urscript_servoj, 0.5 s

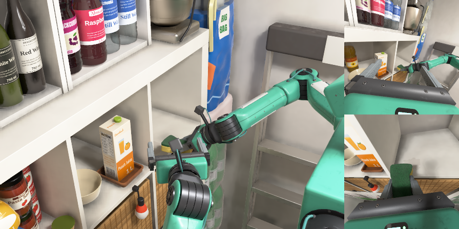R joints 84 50 -95 120 -153 60 79, 654 -166 69, 82 18 -55, 20 -98 -2, 43. L joints 42 41 -8 144 -114 63 21, 470 138 328, 64 -77 -7, -77 -64 0, 110. Torso joints 888. Camera 30 825 914, 47 -72 -52, -84 -53 -2
servoj([1.4674, 0.8747, -1.6562, 2.1014, -2.6759, 1.0538, 1.3717]) # right
rq_move(154) # right
servoj([0.7312, 0.7226, -0.1468, 2.5049, -1.9820, 1.1046, 0.3669]) # left
rq_move(0) # left
set_torso([0.888])

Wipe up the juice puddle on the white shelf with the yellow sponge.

servoj([1.5046, 0.6672, -1.6362, 2.1235, -2.6340, 1.1961, 1.4143]) # right
rq_move(159) # right
servoj([0.7412, 0.7214, -0.1493, 2.5013, -1.9797, 1.1087, 0.3700]) # left
set_torso([0.886])
